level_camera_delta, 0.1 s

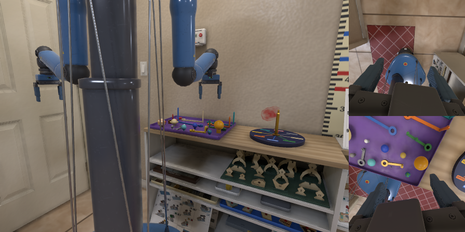R 199 125 1087, 1 100 3, 100 -1 0, 94. L -650 117 1001, -4 100 1, 65 1 76, 94. Base. Camera 339, 0 21 98, 100 1 0

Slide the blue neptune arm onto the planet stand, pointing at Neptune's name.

R488491493501500499500 L488504493501500499500 B529481550
